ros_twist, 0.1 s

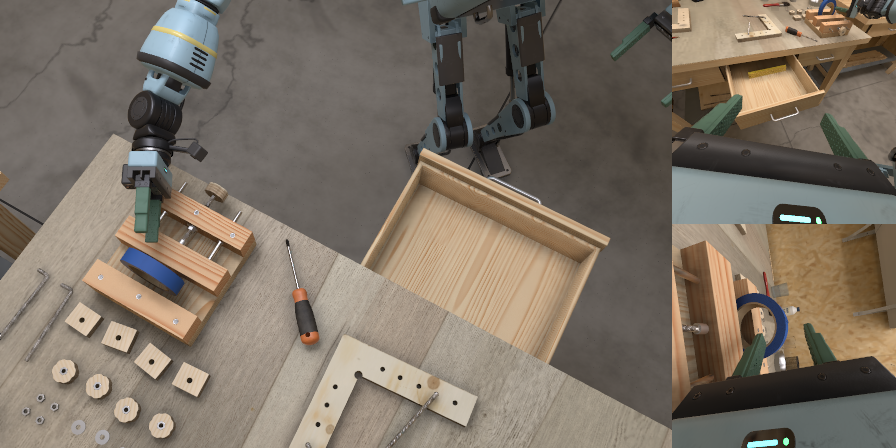R 407 -841 284, 96 -26 -10, 10 -2 100, 54. L 389 30 351, 30 -82 -48, -95 -29 -11, 110. Camera 884 -636 1340, -35 9 -93, 27 96 -1

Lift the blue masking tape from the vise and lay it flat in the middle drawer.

right_twist: {linear: {x: 0.109, y: -0.031, z: -0.016}, angular: {x: 0.00, y: 0.00, z: 0.00}}
right_gripper: {position: 0.054}
left_twist: {linear: {x: 0.000, y: 0.000, z: 0.000}, angular: {x: 0.00, y: 0.00, z: 0.00}}
left_gripper: {position: 0.110}
